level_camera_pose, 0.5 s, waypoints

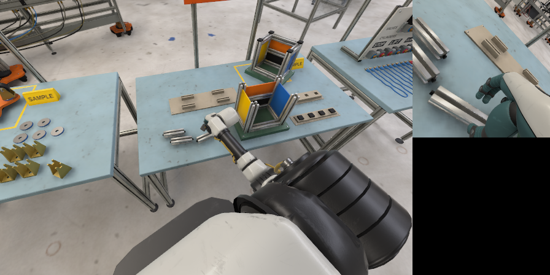R 24 705 540, 0 100 0, -47 0 88, 44, tips 15 17 124, 24 76 126, 6 76 125, -10 40 66, -21 39 60. Base. Head -35 55. Camera 766, 0 82 57, 100 0 0
R506676385500600500453500588044t500500500i500500500m500500500r500500500l500500500 B500500500 E500500

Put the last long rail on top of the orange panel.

R506686386500600500453500588044r500500499
